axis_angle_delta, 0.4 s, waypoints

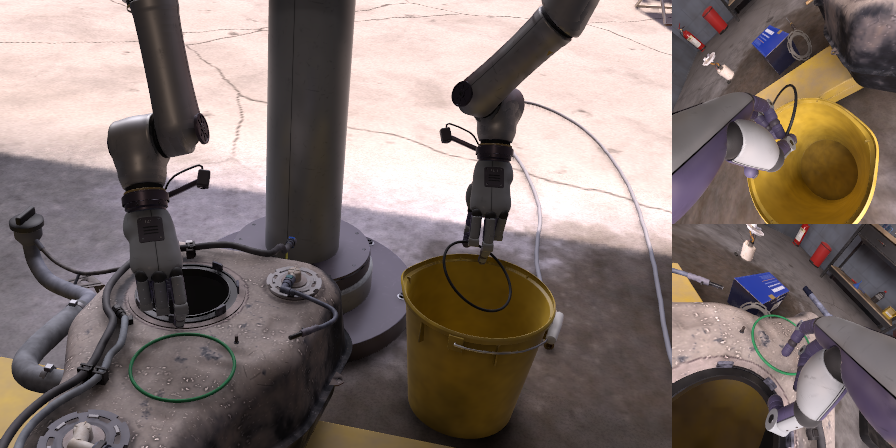R 626 -133 383, 2 5 -100, 95 33 3, 32, tips 17 14 124, 26 89 125, 6 36 99, -11 30 88. L 298 340 355, -11 0 -99, -99 0 11, 4, tips 32 -63 127, 25 -72 116, 6 -94 138, -11 -30 88. Camera 1513 129 1048, -87 -3 -49, -7 100 6

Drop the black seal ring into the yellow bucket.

right position: 0.0 0.0 0.0; gripper: 3.2; thumb: 0.0 -0.1 -0.1; index: 0.0 0.0 0.0; middle: 0.0 0.0 0.0; ring: 0.0 0.0 -0.1
left position: 0.0 0.0 0.0; gripper: 4.0; thumb: -0.1 4.1 1.0; index: -0.1 0.0 0.1; ring: 0.0 0.0 -0.1
